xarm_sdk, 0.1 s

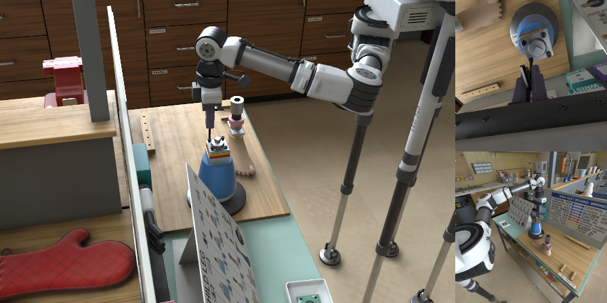R 755 170 1067, 1 -1 -100, 12 99 -1, 4. Base. Camera 988 1281 1865, -19 -76 -62, -97 23 3
arm.set_servo_cartesian([755.3, 169.6, 1067.3, -179.6, 0.4, 173.1])
arm.set_gripper_position(34)
base.move(0.0, 0.0, 0.0)

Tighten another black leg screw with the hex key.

arm.set_servo_cartesian([755.3, 169.5, 1072.2, -179.6, 0.4, 189.6])
arm.set_gripper_position(1)
